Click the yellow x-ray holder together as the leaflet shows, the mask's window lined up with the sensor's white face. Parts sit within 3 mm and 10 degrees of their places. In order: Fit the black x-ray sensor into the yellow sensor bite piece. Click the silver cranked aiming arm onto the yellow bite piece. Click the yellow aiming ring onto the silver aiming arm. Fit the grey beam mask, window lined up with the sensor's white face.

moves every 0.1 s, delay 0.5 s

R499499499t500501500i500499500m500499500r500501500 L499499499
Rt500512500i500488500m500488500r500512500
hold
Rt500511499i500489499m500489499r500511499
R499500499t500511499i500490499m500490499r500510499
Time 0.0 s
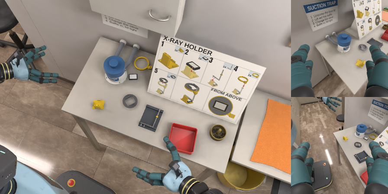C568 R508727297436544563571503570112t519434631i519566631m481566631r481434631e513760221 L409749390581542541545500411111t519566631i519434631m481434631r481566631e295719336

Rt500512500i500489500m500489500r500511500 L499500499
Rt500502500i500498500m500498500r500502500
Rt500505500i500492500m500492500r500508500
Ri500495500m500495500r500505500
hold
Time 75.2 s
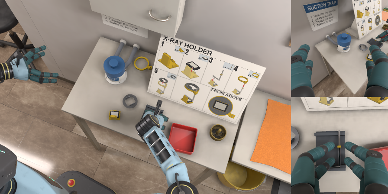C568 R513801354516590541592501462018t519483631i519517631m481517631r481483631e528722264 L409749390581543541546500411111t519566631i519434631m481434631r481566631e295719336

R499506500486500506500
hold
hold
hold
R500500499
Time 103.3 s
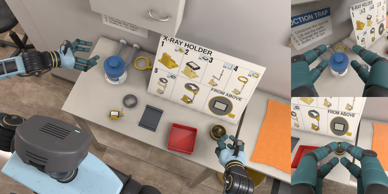C568 R576764318510564576599500487003t518490631i519509631m481509631r481491631e539756212 L449749401581543541545500411048t519532631i519468631m481468631r481532631e335719347

L538514525501510498500t500497500i500506499m500506499r500494499
L549519531500511497500t500486495i500522492m500522492r500478492
L556524534500511497500t500494498i500509497m500509497r500491497
L560527533500510499500t500486495i500520492m500520492r500480492
L561531530501510502500t500505503i500492504m500492504r500508504
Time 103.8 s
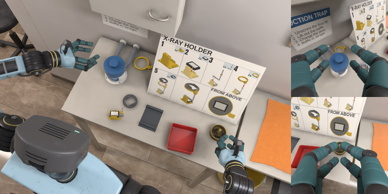C568 R576764318510564576599500487003t518490631i519509631m481509631r481491631e539756212 L452750403582542539543500410032t519524631i519475632m481475632r481525632e337722351

L561533527501509505500i500490504m500490504r500510504
L561537523501510508500
L560540519501511511500
L557543513501512514500
L553545507501514517500
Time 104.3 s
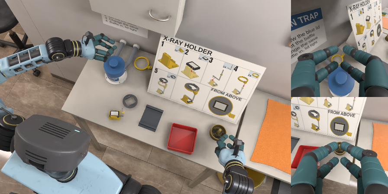C568 R576764318510564576599500487003t518490631i519509631m481509631r481491631e539756212 L470757414587540528531499405003t519512627i519493626m481493626r481507626e351742365

L544545501500514520500
L535544495499515521500
L524541491499515521500
L516537489499514520500
L509531491499512517500
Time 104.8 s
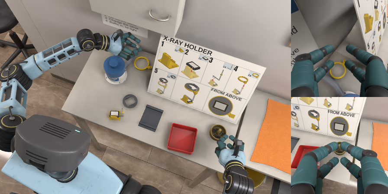C568 R576764318510564576599500487003t518490631i519509631m481509631r481491631e538756212 L494773423585551514515502401023t519520631i519481631m481481631r481519631e378754376

L504524493499509514500
L501515496
L499507498500503505500
hold
L499500499
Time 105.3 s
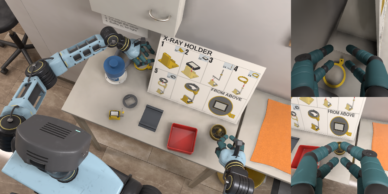C568 R576764318510564576599500487003t518490631i519509631m481509631r481491631e538756212 L506790420569572497494502400023t519520631i519480631m481480631r481520631e402753379

hold
hold
L504505499
L508512499500499500500
L510517499
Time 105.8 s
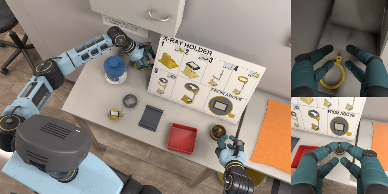C568 R576764318510564576599500487003t518490631i519509631m481509631r481491631e538756212 L507796419561579492487500401023t519520631i519480631m481480631r481520631e411750379

L509519498
L506518498
L503517499
L501514499
L499511500
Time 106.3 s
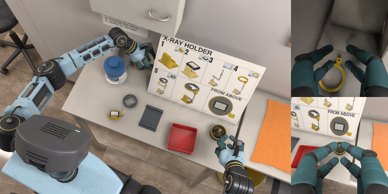C568 R576764318510564576599500487003t518490631i519509631m481509631r481491631e538756212 L509798419561579492487500401023t519520631i519480631m481480631r481520631e412751378

L499506499
hold
hold
hold
hold
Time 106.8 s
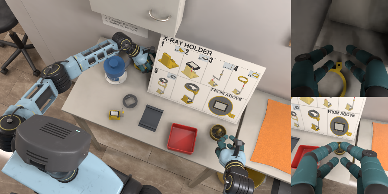C568 R576764318510564576599500487003t518490631i519509631m481509631r481491631e538756212 L511805419561579492488500401023t519520631i519480631m481480631r481520631e417752376

hold
L498499500
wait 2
Lt500494499i500504500m500504500r500496500
Lt500494499
Lt500495500i500504500m500504500r500496500
Lt500496500i500504500m500504500r500496500
Lt500496500i500504500m500504500r500496500
Lt500496500i500504500m500504500r500496500
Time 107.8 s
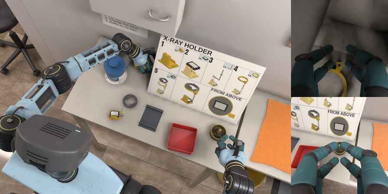C568 R576764318510564576599500487003t518490631i519509631m481509631r481491631e538756212 L511806419561579493488500401021t519519631i519481631m481481631r481519631e418753376

Lt500496500i500504500m500499500r500501500
Lt500496500i500504500m500499500r500501500
Lt500496500i500504500
Lt500496500i500504500
Lt500497500i500504500
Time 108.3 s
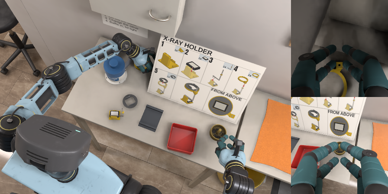C568 R576764318510564576599500487003t518490631i519509631m481509631r481491631e538756212 L511806419561579493488500401008t519512631i519487631m481486631r481514631e418753376

Lt500499500m500501500r500499500
Lt500496498i500507497m500508497r500492497
Lt500497498i500505497m500507498r500494498
hold
Lt500497499i500504498
hold
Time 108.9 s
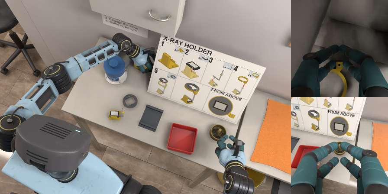C568 R576764318510564576599500487003t518490631i519509631m481509631r481491631e538756212 L511806419561579493488500401000t519506631i519492631m481485631r481515631e418753376

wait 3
Lt500498499
L498497499
L498495499
L498492499
L499488500
L499485500i500504499
L499482499
L498480499
L498482499
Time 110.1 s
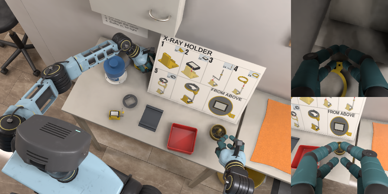C568 R576764318510564576599500487003t518490631i519509631m481509631r481491631e538756212 L511805419561579493488500401000t519506631i519493631m481487631r481513631e417753376

L499487499
L499493499i500503498
Lt500498499
hold
hold
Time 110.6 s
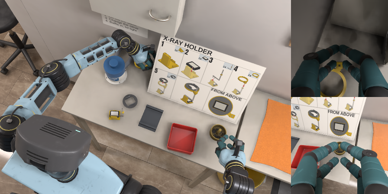C568 R576764318510564576599500487003t518490631i519509631m481509631r481491631e538756212 L511799419561579493488500401000t519506631i519493631m481487631r481513631e416751377

L494496497499499494500
L489491493499498489500
L481482485498498482500
L475474476497498479500
L470465464496499478500
L468459455495501479500
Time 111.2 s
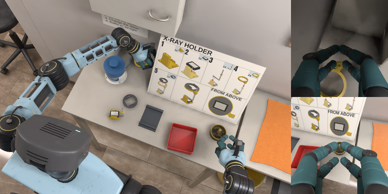C568 R576764318510564576599500487003t518490631i519509631m481509631r481491631e538756212 L511797419561579493488500401000t519505631i519492630m481487631r481513631e415750378

L468455449495502482500
L469455445494504485500
L470455444495505489500
L471455443495506492500
L471455443497507496500
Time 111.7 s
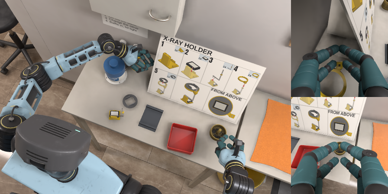C568 R576764318510564576599500487003t518490631i519509631m481509631r481491631e538756212 L503787409580560493491499400000t519505631i519492630m481487631r481513631e391758377

L471456442497507499500
L470457441499508502500
L470459441499507505500
L470462440500506510500
L471468442500505516500
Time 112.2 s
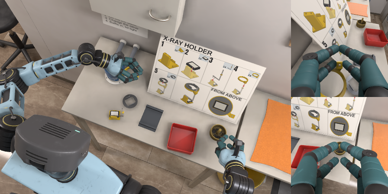C568 R576764318510564576599500487003t518490631i519509631m481509631r481491631e538756212 L492771390587547487487496401000t519505631i519492630m481487631r481513631e374757374

L476482452501501521500
L483496465502498523500
L491513479504494524500
L498524489506492523500
L504533495509491522500
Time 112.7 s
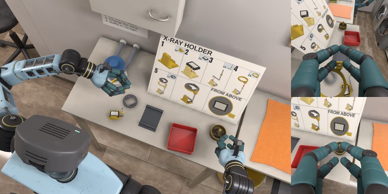C568 R576764318510564576599500487003t518490631i519509631m481509631r481491631e538756212 L480753365582554479479493402000t519505631i519492630m481487631r481513631e362747372

L508536497510491521500
L510535498510492518500
L510530498509493515500
L506520498
L503511498504498505500
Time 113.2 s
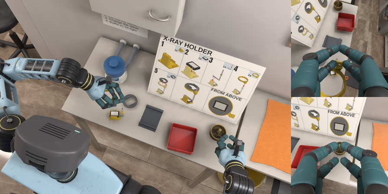C568 R576764318510564576599500487003t518490631i519509631m481509631r481491631e539756212 L476757356564575486487493401000t519505631i519492630m481487631r481513631e369743377

L500504499
hold
hold
hold
L503501500500500501500
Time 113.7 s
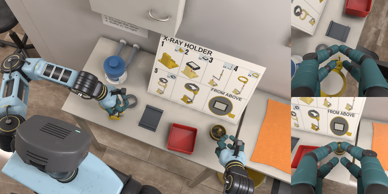C568 R577764318510564576599500487003t518490631i519509631m481509631r481491631e538756212 L479769356548588500497502400000t519505631i519492630m481487631r481513631e384744381

L508503500499500502500
L509505500499501503500
L508506500
hold
hold
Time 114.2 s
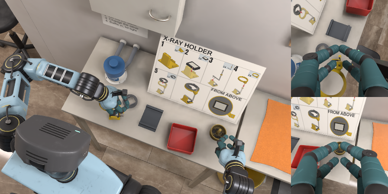C568 R576764318510564576599500487003t518490631i519509631m481509631r481491631e538756212 L480770356547588501497503400000t519505631i519492630m481487631r481513631e386744382

hold
hold
L499501499
L499502499
L499503499
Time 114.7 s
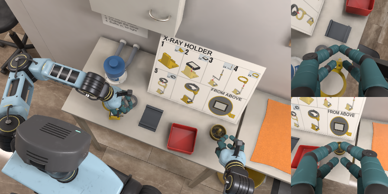C568 R577764318510564576599500487003t518490631i519509631m481509631r481491631e538756212 L483772356544590500496502400000t519505631i519492630m481487631r481513631e390744382

L499503499
L499504499
L499505499
hold
L498502500
hold
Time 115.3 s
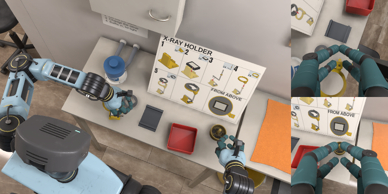C568 R576764318510564576599500487003t518490631i519509631m481509631r481491631e538756212 L483772356544590500496502400000t519505631i519492630m481487631r481513631e390744382

hold
hold
hold
hold
L499504499
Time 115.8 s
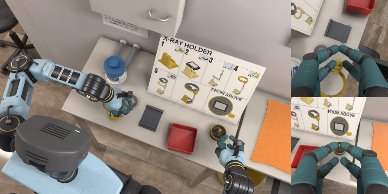C568 R576764318510564576599500487003t518490631i519509631m481509631r481491631e538756212 L483774356544590500496502400000t519505631i519492630m481487631r481513631e389745382

L499509499
L499514499
L498516500
L498516500
L498515499
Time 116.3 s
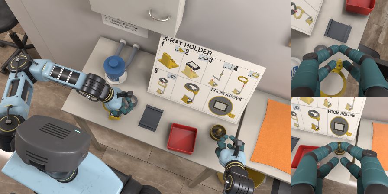C568 R576764318510564576599500487003t518490631i519509631m481509631r481491631e538756212 L483774356544590500496502400000t519505631i519492630m481487631r481513631e389745382

L499512500
L499509499
hold
hold
hold
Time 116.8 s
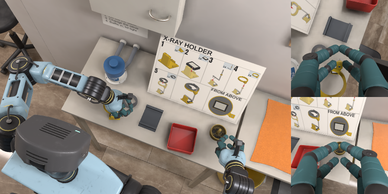C568 R576764318510564576599500487003t518490631i519509631m481509631r481491631e538756212 L483780356544590500496502400000t519505631i519492630m481487631r481513631e388747381

hold
Lm500505498
Lt500502500i500500499m500503499r500497499
Lt500508500i500494500m500499500r500501500
Lt500512500i500490500m500497500r500503500
Li500491501m500496500r500503500
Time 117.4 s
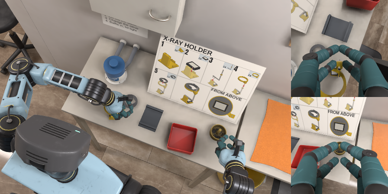C568 R576764318510564576599500487003t518490631i519509631m481509631r481491631e538756212 L483783356544590500496502400000t519505631i519492630m481487631r481513631e388749380

L499500500r500503500
Lm500499500
Lt500500501i500499500r500501500
hold
L498499500500500499500t500499500
L498497500500500497500i500501500
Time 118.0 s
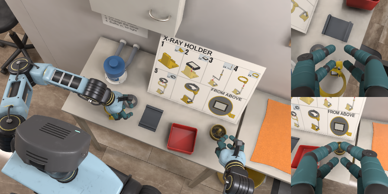C568 R576764318510564576599500487003t518490631i519509631m481509631r481491631e538756212 L483783356544590500496502400017t519517631i519484631m481484631r481516631e388749380

L497495500499500495500
L496494500499500493500
L496493499499500491500
L496492499499500490500
L497492499498500489500
L497492500498501490500
L497494500499501492500
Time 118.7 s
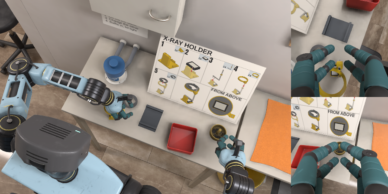C568 R576764318510564576599500487003t518490631i519509631m481509631r481491631e538756212 L483782356547588500496502400017t519517631i519483631m481483631r481517631e385749380

L497495500499501494500
L498497499499500496500
hold
L499499499
hold
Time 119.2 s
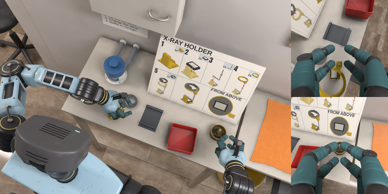C568 R576764318510564576599500487003t518490631i519509631m481509631r481491631e538756212 L482779356557582498496500400017t519517631i519483631m481483631r481517631e379749378

hold
L498500499501500500500t500495500i500504500m500505500r500496500
L498501499
Lt500495500i500505500m500505500r500496500
L499501499t500495500i500505500m500505500r500496500
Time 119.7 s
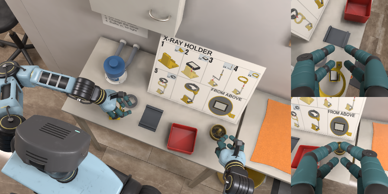C568 R576764318510564576599500487003t518490631i519509631m481509631r481491631e538756212 L482778356561579497495499400017t519517631i519483631m481483631r481517631e375750377

L499501500t500495500i500504500m500505500r500496500
L499501500500500499500t500495500i500505500m500505500r500496500
L499501500t500495500i500505500m500505500r500496500
L499502499i500505500m500504500r500495500
L499503499t500499499i500503499m500503498r500497499
L498505499t500498498i500504497m500505497r500496497
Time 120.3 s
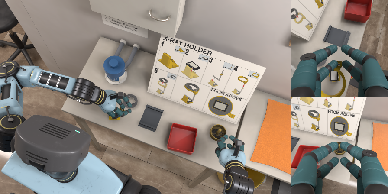C568 R576764318510564576599500487003t518490631i519509631m481509631r481491631e538756212 L481778356561579497495500400004t519510631i519489631m481489631r481512631e375750377

L498507499
L497508500r500496498
L497510500
L496512500
hold
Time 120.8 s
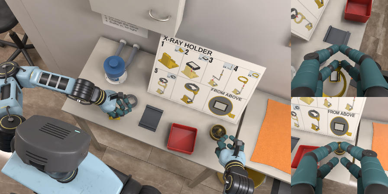C568 R576764318510564576599500487003t518490631i519509631m481509631r481491631e538756212 L482779356562578497495500400000t519506631i519493631m481492631r481510631e375750377

hold
L497507501
L498503501
L499500501
L499497501e504496502
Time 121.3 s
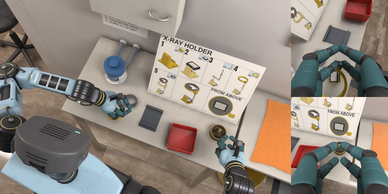C568 R577764318510564576599500487003t518490631i519509631m481509631r481491631e539756212 L481780355563578498495501400000t519506630i519493630m481494629r481510630e374751376

L500497500e504496502
hold
hold
hold
hold
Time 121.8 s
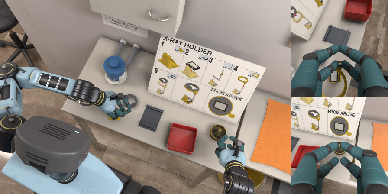C568 R576764318510564576599500487003t518490631i519509631m481509631r481491631e539756212 L481780356562579498495501400000t519506630i519493630m481494630r481510630e374750377

hold
Li500503499m500504499
Lt500502500i500499500m500499500r500499500
Lt500508500i500494500m500493500r500504500
Lt500511501i500491501m500490501r500507501
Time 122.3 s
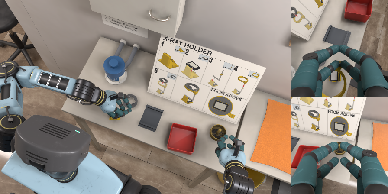C568 R576764318510564576599500487003t518490631i519509631m481509631r481491631e538756212 L482780356562579497495500400000t519506630i519493630m481493630r481510631e375750377

Li500492501m500492500r500507500
Lr500504500
Lm500498500
hold
hold
